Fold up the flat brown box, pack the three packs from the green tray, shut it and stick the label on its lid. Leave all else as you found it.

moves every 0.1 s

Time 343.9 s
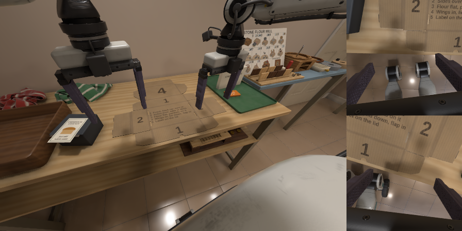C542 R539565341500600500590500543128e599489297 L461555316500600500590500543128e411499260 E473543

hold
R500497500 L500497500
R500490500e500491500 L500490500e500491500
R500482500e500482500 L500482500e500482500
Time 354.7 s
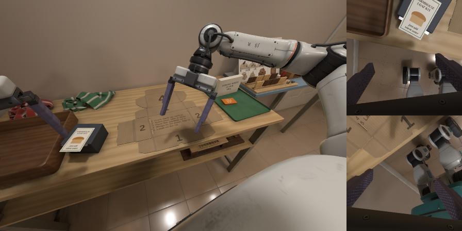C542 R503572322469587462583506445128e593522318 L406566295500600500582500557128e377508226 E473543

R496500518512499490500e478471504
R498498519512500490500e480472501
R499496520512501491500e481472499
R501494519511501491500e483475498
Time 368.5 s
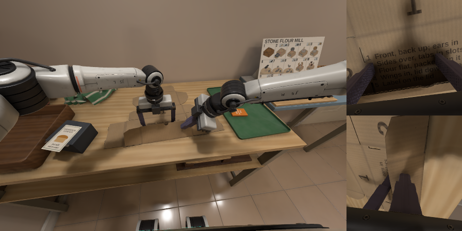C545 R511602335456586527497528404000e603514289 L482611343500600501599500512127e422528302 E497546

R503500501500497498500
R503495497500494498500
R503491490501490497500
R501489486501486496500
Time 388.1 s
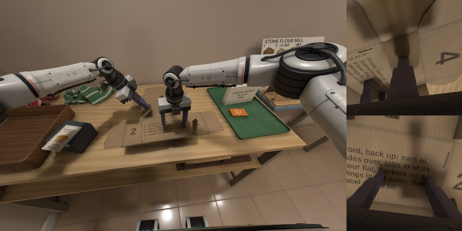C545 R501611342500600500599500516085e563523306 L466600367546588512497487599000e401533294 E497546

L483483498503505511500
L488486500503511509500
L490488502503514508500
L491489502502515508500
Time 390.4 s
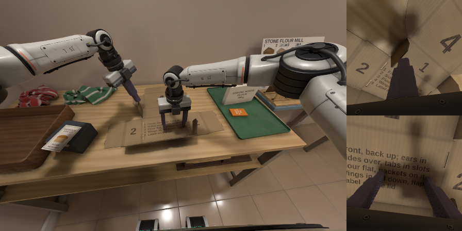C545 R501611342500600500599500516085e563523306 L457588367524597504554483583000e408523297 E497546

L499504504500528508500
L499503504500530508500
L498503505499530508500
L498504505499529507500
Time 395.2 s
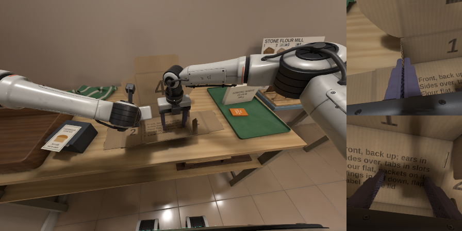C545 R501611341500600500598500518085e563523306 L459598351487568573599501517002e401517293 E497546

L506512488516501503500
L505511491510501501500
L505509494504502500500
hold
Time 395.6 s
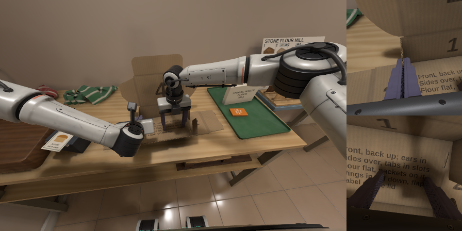C545 R501611341500600500598500518085e563523306 L460600348485554583599501517002e406524296 E497546

hold
L504506498
hold
hold
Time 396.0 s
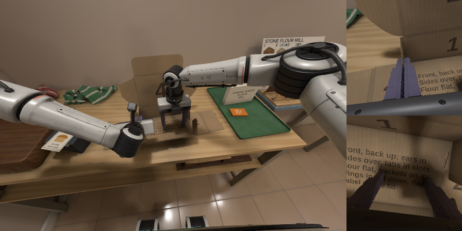C545 R501611341500600500598500518085e563523306 L460600348485554583599501517002e406524296 E497546

L503509498498501499500
L503513496
L502516495497500499500
L501518496
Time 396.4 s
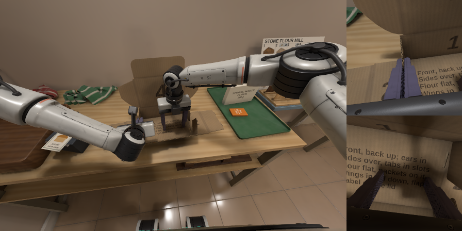C545 R501611342500600501598500518085e563523306 L460602347484553583598500518003e407526297 E497546

R502510500 L501516498496500499500
R502500499
R502483498499501500500
R501463497
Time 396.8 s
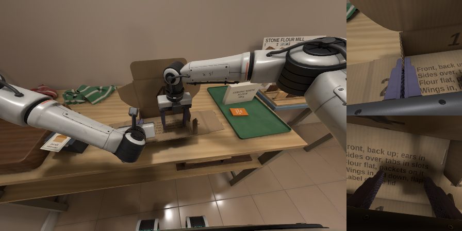C545 R501605340500600500598500518085e564521305 L461604346485555582598500518002e408526296 E497546

R501453494
R502455489500499500500
R505468477
R509484463e521480491
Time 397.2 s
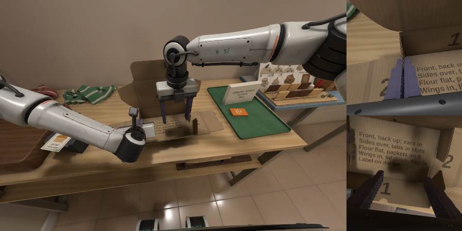C545 R503589332499600501598500518085e570511302 L461604346485555582598500518002e408526297 E497546

R512495455
R512500454
R510506458
R509513464
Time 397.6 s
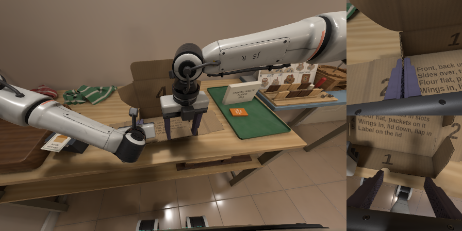C545 R507590312500600501598500518085e579506298 L461604346485555582598500518002e408527297 E497546

R505521481
R500526500
R497518513e493508505
R496506519
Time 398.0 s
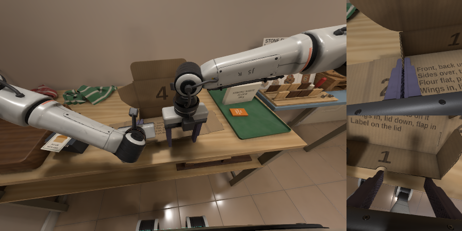C545 R508597313500600500598500518085e579509299 L461604346485555582598500518002e408527297 E497546

R495499521
R496498521
R496498518
R497499515
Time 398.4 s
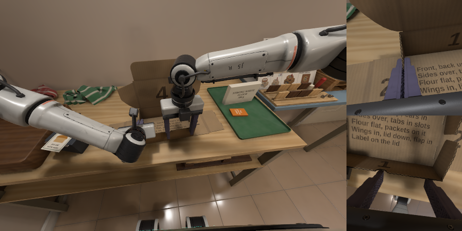C545 R506596321500600500598500518085e576511300 L461604346485555582598500518002e408527297 E497546

R498499510 L499512500
R499500504 L499518500
L499524500
L499526500
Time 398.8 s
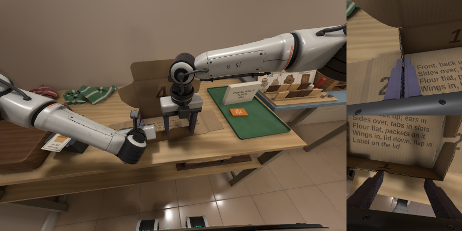C545 R506596322500600500598500518085e576511301 L460607346484555582598500519003e408529298 E497546

L499524500
L499521500500501500500
L499519500501501501505
hold
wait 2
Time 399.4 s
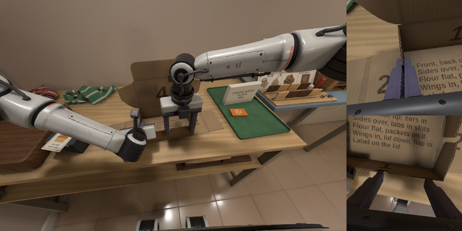C545 R506596322500600500598500518085e576511301 L461608346485557580598499519003e408529297 E497546

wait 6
L499516500
hold
R500500502
hold
R499501502
hold
R500501502500500500460 L499516500502501502490
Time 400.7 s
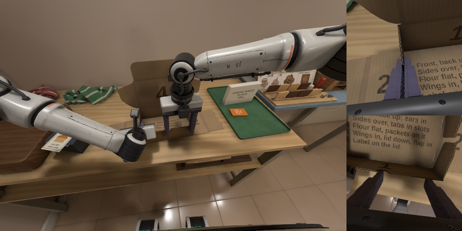C545 R506596323500600500598500518085e576511301 L461608346485558580598499519003e408529297 E497546

R506497499500500500460 L499514500502501501500
R513491497500500500460 L499512501501501501500
R524487504 L499509501
R534487515499500500460 L500507501500500500500
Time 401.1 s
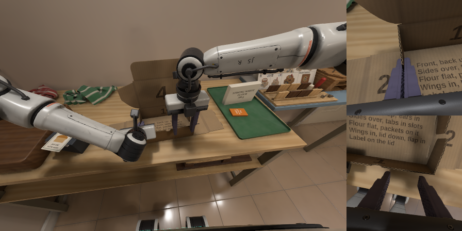C545 R512592322499600501598500518047e582509298 L461608346485558580598500519002e408529297 E497546

R539489522499499500460e527498489 L500505502499500499500
R540491526500500499471e524498489 L500502502
R540492528e521502491 L500502504499501499500
R540494528e519504492 L501502506500504499500
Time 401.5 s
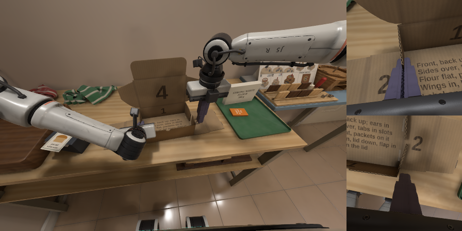C545 R527588331500600500598500518000e593509293 L461608346485559579598500518002e407527296 E497546

R539497528500502500500e516504493 L500502507501506497500
R539499529500503500500e512505495 L500502507501507493500
R539500529500503499500e509507497 L499502505501505490500
R539502529500503499500e506506498 L499502502501502489500
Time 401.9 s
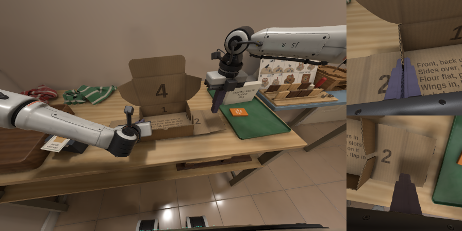C545 R547586344499600500599501515000e599512290 L461608349496559581599493510002e400527293 E497546

R538503530500504500500 L501504501501501489500e493493495
R537505530500504500500 L500505501501501491500e507480501
R531515524501503499500 Le506484501
R521528517 L500506501
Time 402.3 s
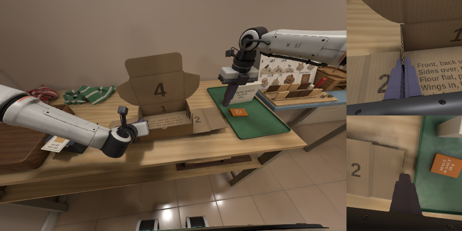C545 R563589356499600499600501510000e600515291 L460607349501558581598485510003e402520293 E497546

R510536510 L500506501500501496500
R503538504
R500531501
R499521501
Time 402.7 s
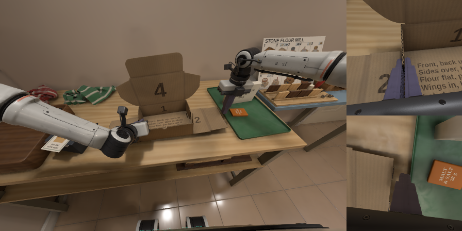C545 R566604358500600500600500509000e600522293 L460607349501558581598485510004e402520293 E497546

R495511500500501500500
R490504499
R487498499
R488495500
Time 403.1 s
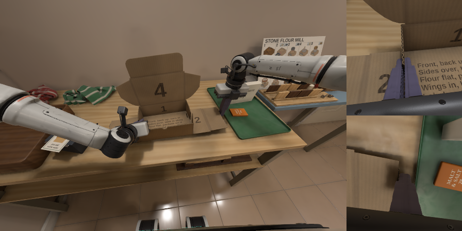C545 R563607358500600500600500509000e599523294 L460607349501558581598485510004e402520293 E497546

R488488500
R485482499
R487485499500499501500
R492494499
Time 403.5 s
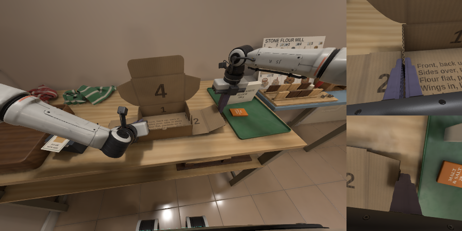C545 R560601358501600500600499508000e597521294 L459608349499558581598486511004e402520293 E497546

hold
hold
R490492500499500509540 L505502500500502498500
R484483499498500517540 L506503500499502502500e502504502
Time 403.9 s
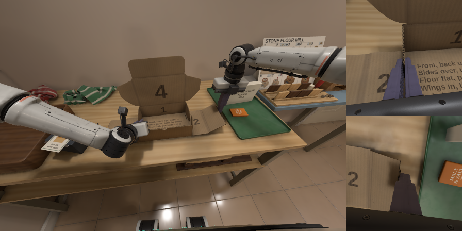C545 R558599357496600500600504508000e598521293 L459608349499559581599487511004e403520293 E497546

R482482498497500522540 L506502500499502504500e501507502
R482486498497500524540 L506502500500501504500e505508504
R481491498499500526540 L505502500500501503500e507503504
R481496498501501527539 L505502500500501504500e508502504
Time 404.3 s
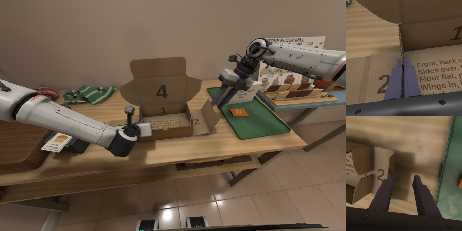C545 R551593357462592498592538508045e605525289 L460608349494559580599497510002e406521295 E497546

R480500498503503526500 L504502500500501503500e506502503
R479501498504505526500
R478503498505507524500
R476508498506508522500
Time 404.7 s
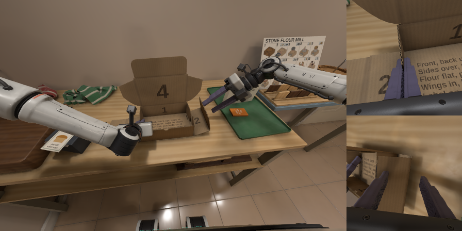C545 R542593356431572507572569506065e615536281 L461608349494560580600499509002e407521295 E497546

R473512498507509518500e514530481
R473512497507510513500e511528482
R477499497507511507500
R479485496507510501500
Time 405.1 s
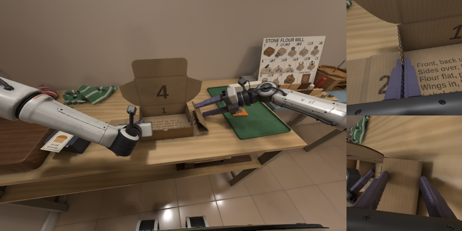C545 R532596356421556527559581505067e620545272 L460608349492559580600500509002e407521295 E497546

R474482495508509495500
R470488495508508490500
R472497495507507488500e490466516 Le502502501
R474504494506505487500e483470521
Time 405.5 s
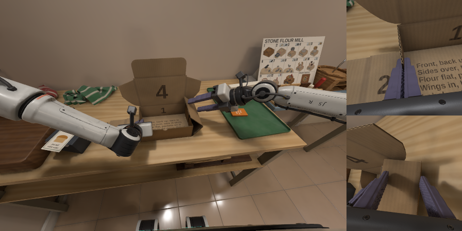C545 R523587355435560546570571507065e621533274 L460608350491559581599500511002e408521296 E497546

R478510495504504488500e483482520
R486513497501502492500e488493514
Re494499507
R501515499497500499500
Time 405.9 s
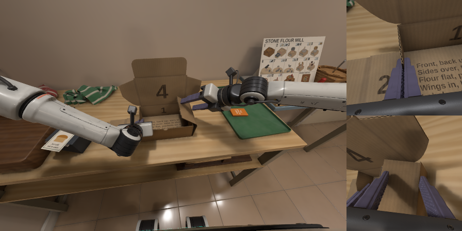C545 R517586354444564553578562509064e617527279 L460608350491558581599500511002e408521296 E497546

hold
hold
R497517502498501495486
R494518504500501490500
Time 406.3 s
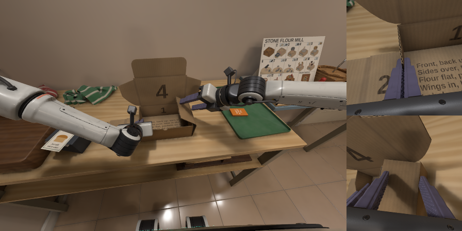C545 R515586354446565553580559510064e616527280 L460608350491558581599500511002e408521296 E497546

R492521506503502484500
R492521509507503479500
R494521507509503477500
R495513505511503478500
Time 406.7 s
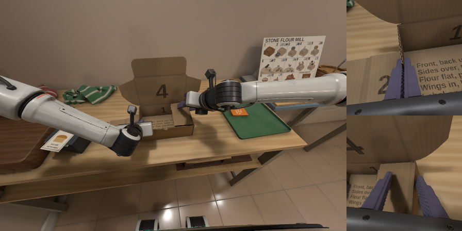C545 R514592356471572563595529511051e604525290 L460608350491559581599500512002e408521296 E497546

R497516505513502478500
R499518507514501480500e464501520
R502520509513501487500
R504521511511501494500
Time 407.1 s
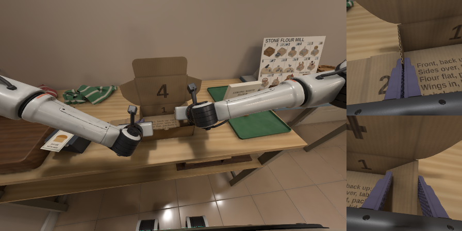C545 R514599358490564577599502511051e590526299 L461608350491559581599500511002e408521296 E497546

R508521510507501498500
R510517509503500499500
R509509507
hold
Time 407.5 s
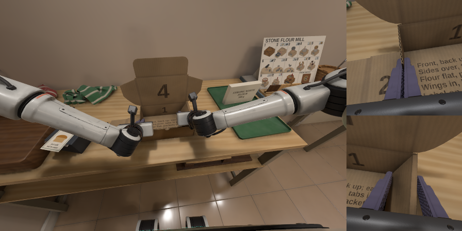C545 R516604360490561579599501512051e590531299 L461608349492559581600500510002e408521296 E497546

hold
hold
R503499503501501499460
R504499503501500500460
R504498503500500500460
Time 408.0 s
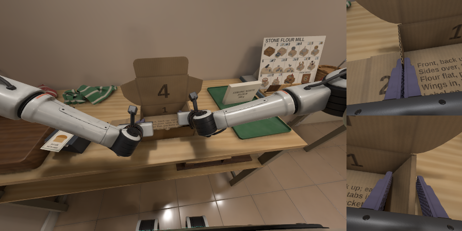C545 R517604361490560579599501512043e591531299 L461608349493559581600500509002e408521296 E497546

R504498503500500500460
R504498504500500499490
R504500503500500499490
R502500502500500499491
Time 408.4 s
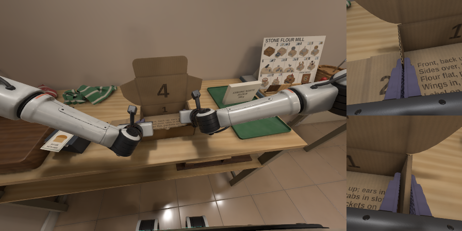C545 R518603362489560579599502512015e593530298 L461608349493559581600499509002e408521296 E497546

R501500501500500498493
R498499501500500499495
R498500500500500500495 L500503499
hold
hold
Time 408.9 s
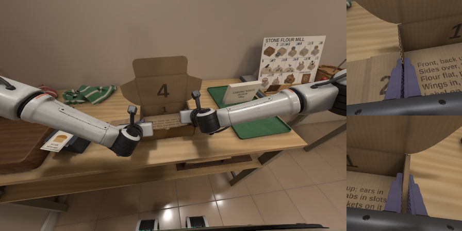C545 R519603362491560579599500512009e592530298 L461608349493559581600499509002e408521296 E497546

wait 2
R499505500500500500507
R499513500
R499520500
R499526499
